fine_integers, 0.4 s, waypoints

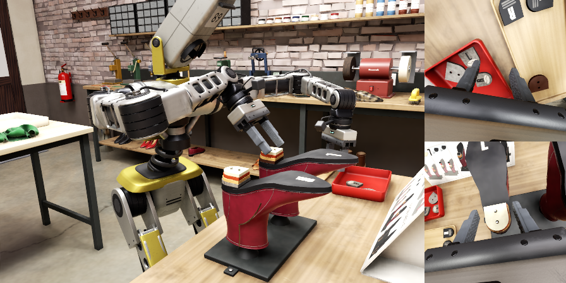R 395 60 214, 64 21 -74, 30 -95 0, 61. L 364 382 77, -2 -7 -100, -93 36 0, 54. Base. Camera 982 -568 462, -77 58 -26, 61 79 -4
39515,6001,21416,-27983,-4356,-10762,6108,36399,38178,7745,17470,-25411,627,5390,0,0,0

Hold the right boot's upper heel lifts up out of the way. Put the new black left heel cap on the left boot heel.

40443,2919,24933,-28185,-4369,-10274,6108,31204,33342,7727,8778,-28342,826,5390,4,2,1
